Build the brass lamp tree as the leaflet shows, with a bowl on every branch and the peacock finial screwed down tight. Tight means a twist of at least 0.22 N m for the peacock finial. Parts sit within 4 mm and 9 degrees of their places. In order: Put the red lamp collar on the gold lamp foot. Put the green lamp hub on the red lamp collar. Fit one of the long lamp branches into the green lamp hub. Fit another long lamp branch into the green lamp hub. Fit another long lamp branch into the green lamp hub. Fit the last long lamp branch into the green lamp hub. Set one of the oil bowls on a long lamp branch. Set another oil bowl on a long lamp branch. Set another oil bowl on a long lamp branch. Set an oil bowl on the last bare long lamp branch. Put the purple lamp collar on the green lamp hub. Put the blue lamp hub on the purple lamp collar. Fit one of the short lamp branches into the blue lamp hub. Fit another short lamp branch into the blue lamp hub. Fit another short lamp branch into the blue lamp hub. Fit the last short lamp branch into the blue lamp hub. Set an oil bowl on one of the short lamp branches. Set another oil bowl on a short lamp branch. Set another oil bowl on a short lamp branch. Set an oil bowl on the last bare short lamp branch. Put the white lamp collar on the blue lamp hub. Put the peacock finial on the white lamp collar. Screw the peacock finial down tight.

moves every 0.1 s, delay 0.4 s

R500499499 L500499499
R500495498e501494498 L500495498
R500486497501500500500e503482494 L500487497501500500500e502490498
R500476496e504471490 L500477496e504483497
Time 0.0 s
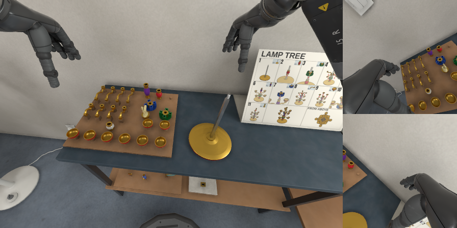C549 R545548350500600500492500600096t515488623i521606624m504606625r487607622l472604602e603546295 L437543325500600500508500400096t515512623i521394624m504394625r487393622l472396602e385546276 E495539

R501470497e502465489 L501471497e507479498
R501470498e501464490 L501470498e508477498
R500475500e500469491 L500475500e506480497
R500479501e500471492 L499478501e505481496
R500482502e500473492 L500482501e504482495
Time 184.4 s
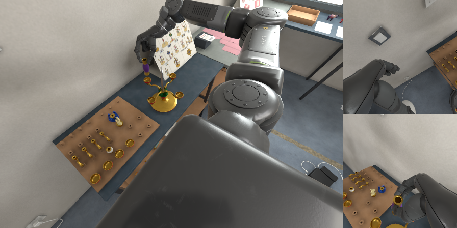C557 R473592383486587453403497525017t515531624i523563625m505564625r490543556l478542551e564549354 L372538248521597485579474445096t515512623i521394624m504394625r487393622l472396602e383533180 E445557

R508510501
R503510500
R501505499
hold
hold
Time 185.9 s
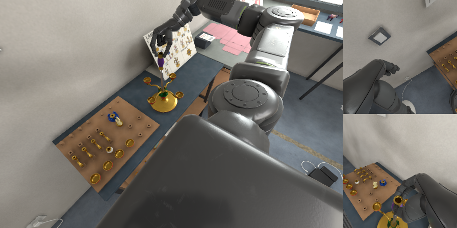C557 R487590388487587452402497522017t514531624i524563625m506564625r490543556l478542551e570548351 L372538248521597485579474445096t515512623i521394624m504394625r487393622l472396602e383533179 E445557

R500506499
R500507499
R500509499t503518495
R500509499
R500508498
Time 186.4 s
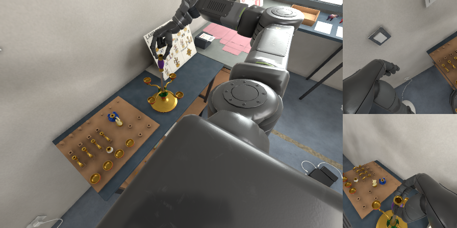C557 R487593388488588453402498522017t514531624i524563625m506564625r490543556l478542551e570548351 L372538248521597485579474445096t515512623i521394624m504394625r487393622l472396602e383533180 E445557

R500507498
R500504499
hold
hold
hold
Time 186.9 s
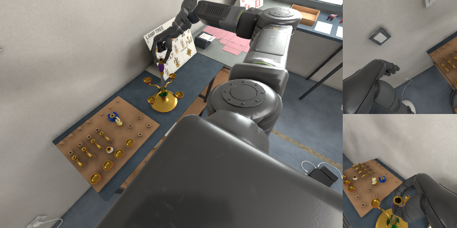C557 R487598388489588453402499522017t514531624i524563625m506564625r490543556l478542551e570548351 L372538248521597485579474445096t515512623i521394624m504394625r487393622l472396602e383533179 E445557

R500504498
R500510498
R500518498
R500522499
R500529499
R500533499
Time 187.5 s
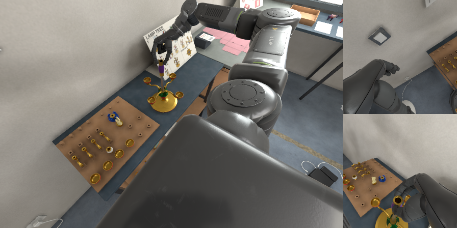C557 R487600388489588454402499522017t514531624i524563625m506564625r490543556l478542551e569548352 L372538248521597485579474445096t515512623i521394624m504394625r487393622l472396602e383533180 E445557

R500534499
R500531499
R500526499
R500521498t503519493i498489496m501492497
R500514499
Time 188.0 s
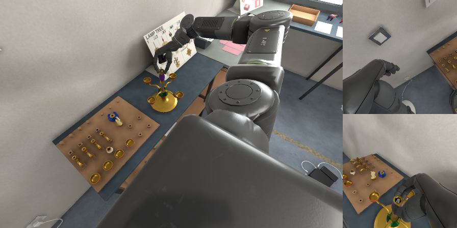C557 R487614388489588453402499522017t514531624i524563625m506564625r490543556l478542551e567550353 L372538248521597485579474445096t515512623i521394624m504394625r487393622l472396602e383533179 E445557

R500511498
R500508499
R500506499
R500503499
R500500498
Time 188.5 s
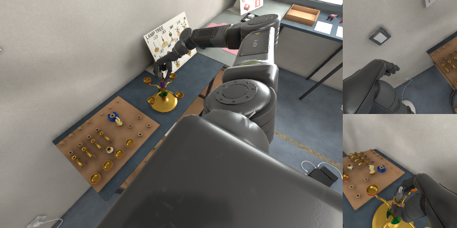C557 R487626388489588453402499522017t515531624i524563625m507564625r490543556l478542551e564554354 L372538248521597485579474445096t515512623i521394624m504394625r487393622l472396602e383533179 E445557

hold
hold
Rt503514496i498491497m499494498
Rt501505499i499497499m500498499
Rt500499500i500501500m500501500
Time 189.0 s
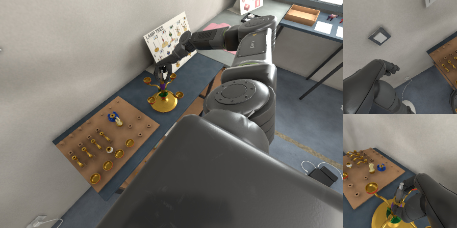C557 R487629388489588454402499522017t515531624i524563625m507564625r490543556l478542551e563555355 L372538248521597485579474445096t515512623i521394624m504394625r487393622l472396602e383533179 E445557

Rt500499500
Rt500498500i500501500m500502500
Rt500498500i500502500m500503500
Rt500494500i500506500m500506500r500499501l500499501
Rt500491500i500509500m500508500r500499502l501498504
Rr500498506l500499503
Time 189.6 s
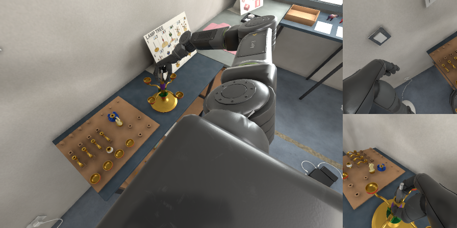C557 R487629388489588454402499522021t515529624i524565625m507565625r490543556l478542551e563555355 L372538248521597485579474445096t515512623i521394624m504394625r487393622l472396602e383533179 E445557

Rr500499504l501498505
R500499499r500499507l500500503
Rl500500503
Rr500499503l500500502
Rr500500501
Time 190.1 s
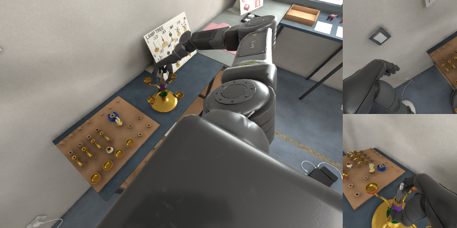C557 R487629388488588454402499522039t515520624i524574625m507574625r490541560l478541554e563555355 L372538248521597485579474445096t515512623i521394624m504394625r487393622l472396602e383533180 E445557

hold
Rl501500501
R500498500
R501495504
R502490510l500499501
R501485516
R500483518
R499487512e493498503
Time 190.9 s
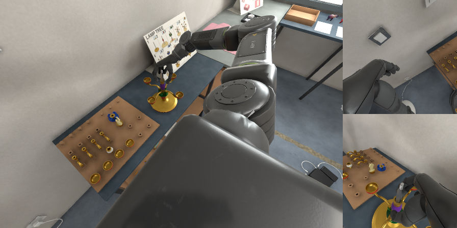C557 R487629388489588454402499522040t515519624i524574625m507575625r490540566l479540559e563555355 L372538248521597485579474445096t515512623i521394624m504394625r487393622l472396602e383533180 E445557

Re497497501
R500498499
hold
hold
hold
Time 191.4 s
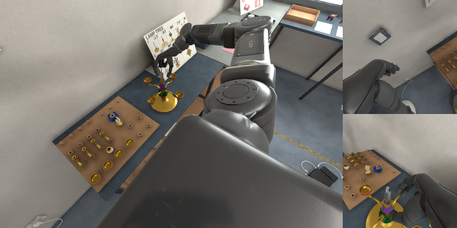C557 R488623395488588453402499522040t515519624i524574625m507575625r490540566l478539560e560555356 L372538248521597485579474445096t515512623i521394624m504394625r487393622l472396602e383533179 E445557

hold
R500499499
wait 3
Ri500502500m499499500
Rt500493501i498509502m499491496
Rt500482501i495520501m498476480
Rt500474499i493523499m500471460
Rt501477498i494520497m501481461
Rm501494477
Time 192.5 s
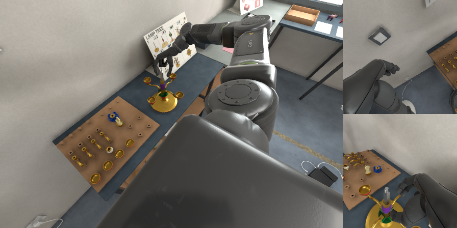C557 R488623395488588454402499522041t515519624i524575625m506574625r490540566l478539560e559555356 L372538248521597485579474445096t515512623i521394624m504394625r487393622l472396602e383533179 E445557

Rm500498491
Rm500500495
Rt500499500m500501496
R501495499t499509501i499495501
R501488499500501500500t500511501i500490501
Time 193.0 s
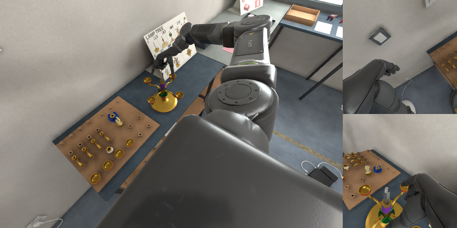C557 R488623395489588454402499522069t515489623i516604624m506543580r490540566l478539560e559555356 L372538248521597485579474445096t515512623i521394624m504394625r487393622l472396602e383533179 E445557

R500478499500502500500t500514501i500488501
R500470498500503500500i500487500
R498461497500504500500i500487500
R493452494500506500500i500488500
R485451490500508500500t500502498i500489500
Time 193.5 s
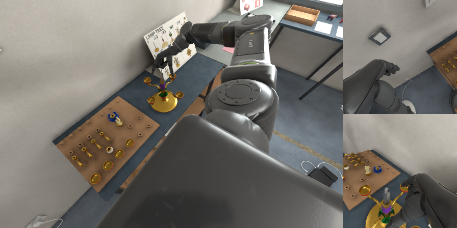C557 R488622395488588454402499522062t515494624i515599625m506544575r490540566l478539560e560554356 L372538248521597485579474445096t515512623i521394624m504394625r487393622l472396602e383533179 E445557

R475457485500509500500t500508499i500495500
R464468479500510500500t500511500i500497500
R453478474500512500500t500506500i499500500
R447491471500514500500t500503500i500493499m500500499l501500499
R444502469500515500500i500499500m501500500l501500500
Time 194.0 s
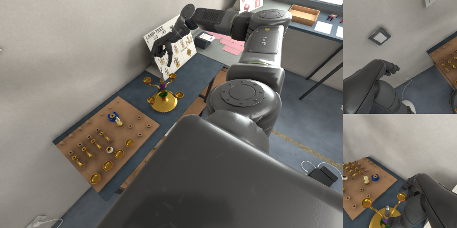C557 R485603393484588455405499530042t515505625i515579625m506544575r490540566l478539560e567549353 L372538248521597485579474445096t515512623i521394624m504394625r487393622l472396602e383533179 E445557

R446513469500515500500t500504500
R448524470500515500500t500506500i500496500m500500499e475505512
R454535473500515500500t500513498i501487498m500500497r500500497l500500498e471506512
R461544477500515500500t500501500i499500500m499500500r500500501l500501500
R467552480500515500500i500506501r500500501
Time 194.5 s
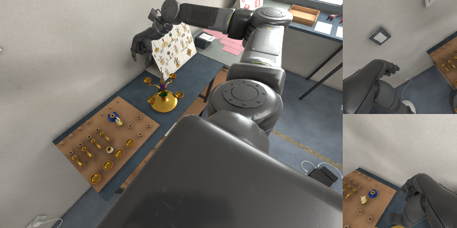C557 R462595382476588459413499550029t515514624i515573625m506543574r490540566l479539559e565549354 L372538248521597485579474445096t515512623i521394624m504394625r487393622l472396602e383533180 E445557

R472555483500515500500m500500502l500500501
R474558484501514500500
R475558486501513500500
R476556486501511500500
R478550488500509500500
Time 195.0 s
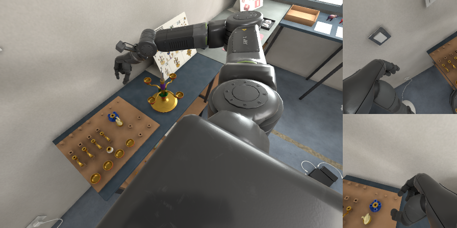C557 R440613370467588466428500569022t515520624i515572625m506543573r490540566l479539559e551554360 L372538248521597485579474445096t515512623i521394624m504394625r487393622l472396602e384533180 E445557

R482544490500507500500
R486537492501505500500e477525493
R491530494e483519494
R494521496
R498513498
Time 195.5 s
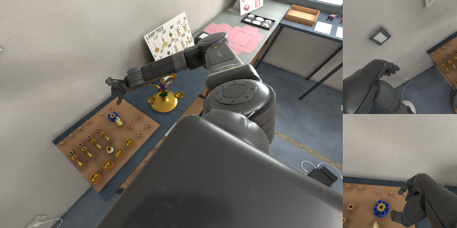C557 R427640362462588472442500581026t515518624i516575626m506543574r490540566l478539560e534571360 L372538248521597485579474445096t515512623i521394624m504394625r487393622l472396602e384533180 E445557

R499505499
hold
hold
hold
R501499499
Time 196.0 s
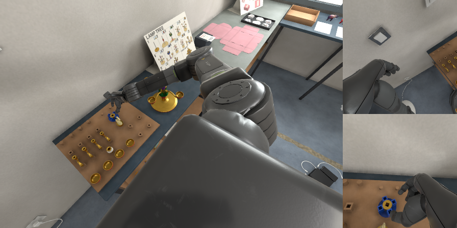C557 R422654360460588475445500584026t515518624i516575626m506543574r490540566l478539560e527579357 L372538248521597485579474445096t515512623i521394624m504394625r487393622l472396602e384533180 E445557

hold
R497503497
R493506495
R488512491
R487516491
R490518492
R495517496t500504500i500497500
R499514498t500506500i500494500
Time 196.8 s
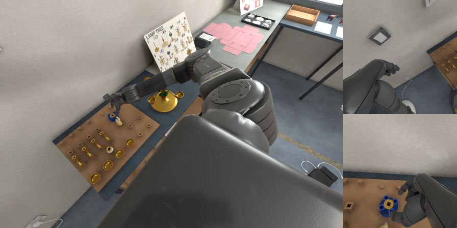C557 R421656359460588475445500584026t515518624i516575626m506543574r490540566l478539560e525581356 L372538248521597485579474445096t515512623i521394624m504394625r487393622l472396602e384533180 E445557

R501511499
R500505499t500504500i500494500
Rt500504500i500494500
Rt500504500i500494500
Rt500504500i500500499
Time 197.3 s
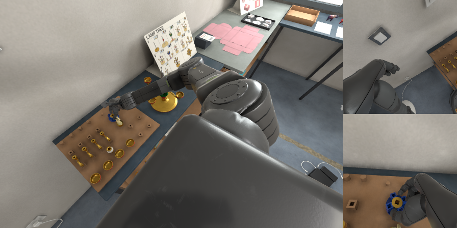C557 R417664356461588475446500584021t515522624i516572626m506543574r490540566l478539560e520587353 L372538248521597485579474445096t515512623i521394624m504394625r487393622l472396602e384533180 E445557

Rt500504499i500494498
Rt501511497i502486496m500500497r500500498l500500498
R501499500t502518495i503479494r500500497l501500497
R501498500t502519494i503479493m500500497r500500497
R501493499t502520494m500500497r500500497l501501497
R501487499m500500497r500500497
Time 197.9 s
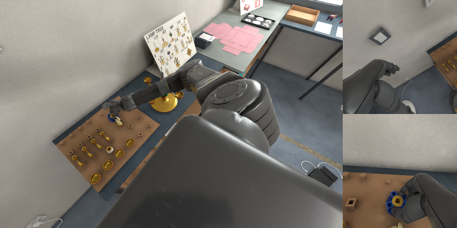C557 R417666356460588475446500584013t515527625i515567625m506543574r490540566l478539560e520588352 L372538248521597485579474445096t515512623i521394624m504394625r487393622l472396602e384533180 E445557

R500481500m500500497r500500497l500500498
R500479500m500500497r500500497l500500498e501487507
R500478500
R501479499t501520494m500500497r500501497l500501498
R501486499
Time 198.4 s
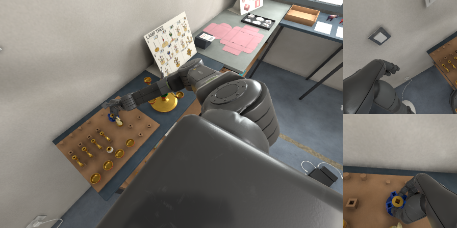C557 R417664356461588475446500584012t515527624i515564625m507544569r490540561l479540555e521587353 L372538248521597485579474445096t515512623i521394624m504394625r487393622l472396602e384533180 E445557

hold
Rm500501498r500501499l500501499
hold
hold
R502491500r499501499
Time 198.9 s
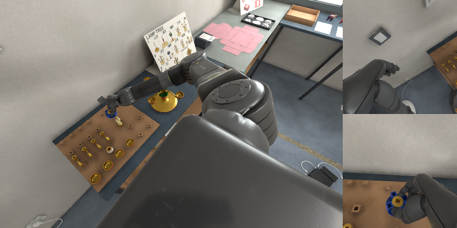C557 R417655356460588475446500584012t515527624i515564625m507544565r490541557l478541552e522582355 L372538248521597485579474445096t515512623i521394624m504394625r487393622l472396602e384533180 E445557

R505484501
R513478505500499500500
R523476509499497500500
R533472515500495500500
R540467518500494500500
R545464520500492500500e543460506
